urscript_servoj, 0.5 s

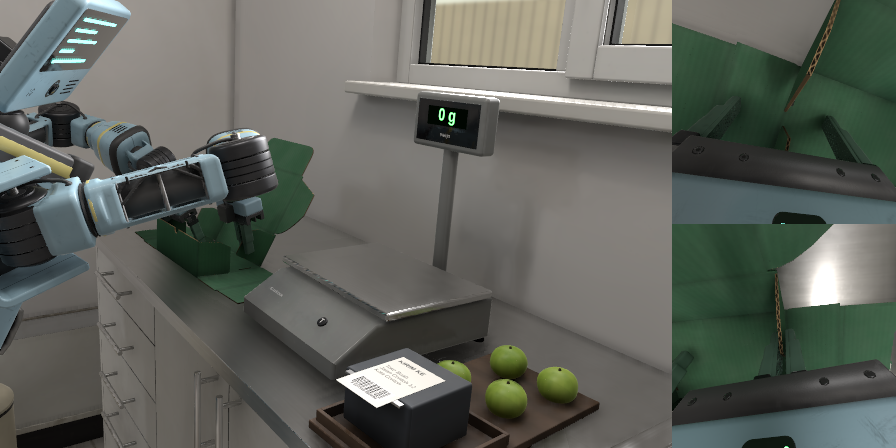R joints 136 27 -104 95 -87 78 -113, 562 -113 54, 22 -1 -98, 0 -100 1, 6. L joints 135 31 -109 108 -104 70 -100, 554 121 18, 40 0 -92, 0 -100 0, 110. Torso joints 383. Base. Camera -225 -1211 464, 67 70 -25, 73 -68 5
servoj([2.3741, 0.4674, -1.8226, 1.6640, -1.5207, 1.3616, -1.9643]) # right
rq_move(240) # right
servoj([2.3513, 0.5472, -1.9034, 1.8834, -1.8100, 1.2241, -1.7468]) # left
rq_move(1) # left
set_torso([0.383])
set_base([0.000, 0.000, 0.0000])

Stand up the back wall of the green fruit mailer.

servoj([2.3701, 0.4683, -1.8623, 1.6992, -1.5312, 1.3105, -1.9457]) # right
rq_move(242) # right
servoj([2.3367, 0.5485, -1.9213, 1.8909, -1.8482, 1.2120, -1.7120]) # left
rq_move(0) # left
set_torso([0.379])
